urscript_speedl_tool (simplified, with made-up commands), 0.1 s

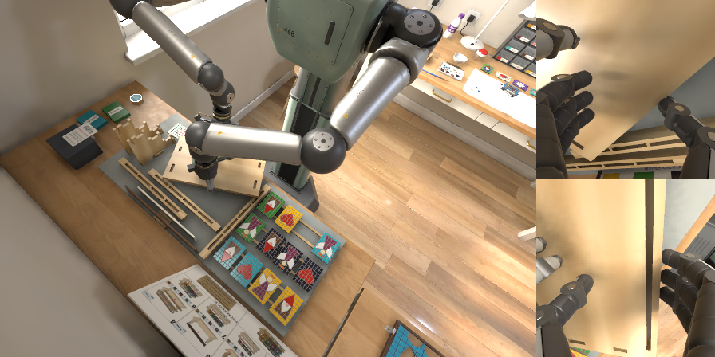R -88 808 583, -4 98 -21, 17 21 96, 70, tips 0 -45 145, 23 44 147, 0 43 147, -23 44 147. L -129 807 464, -9 98 20, 36 21 -91, 69, tips 0 44 145, 23 -43 146, 0 -43 147, -23 -43 146. Base. Camera 1742, 9 86 50, 99 -11 0

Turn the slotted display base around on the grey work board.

right: speedl(in_tool([-0.029, -0.002, 0.004, -0.03, 0.17, 0.67]), a=5)
right: rq_move(144)
right: set_thumb([0.000, 0.000, 0.000])
right: set_index([0.000, 0.000, 0.000])
right: set_middle([0.000, 0.000, 0.000])
right: set_ring([0.000, 0.000, 0.000])
left: speedl(in_tool([-0.036, -0.040, 0.012, 0.00, 0.16, 0.66]), a=5)
left: rq_move(146)
left: set_thumb([0.000, 0.000, 0.000])
left: set_index([0.000, 0.000, 0.000])
left: set_middle([0.000, 0.000, 0.000])
left: set_ring([0.000, 0.000, 0.000])
set_base([0.000, 0.000, 0.00])
